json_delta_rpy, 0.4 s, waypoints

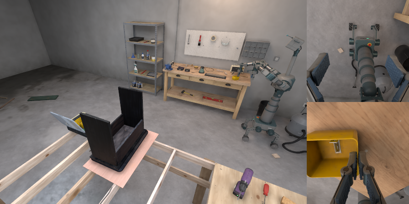R 560 -531 953, 1 -1 -100, -73 -68 0, 2. L 442 97 1153, 0 0 -100, 0 -100 0, 96. Base. Camera 968 2716 2076, 34 -78 -52, -92 -40 0

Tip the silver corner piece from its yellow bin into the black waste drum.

{"right": {"position": {"x": -0.5, "y": -0.1, "z": 6.0}, "rotation": {"roll": 0.2, "pitch": 0.0, "yaw": 0.2}, "grip": 0.00}, "left": {"position": {"x": 0.1, "y": -0.5, "z": 0.0}, "rotation": {"roll": -0.1, "pitch": -0.1, "yaw": 0.0}}, "base": {"forward": -0.4, "left": 0.0, "turn_left": 0.1}}
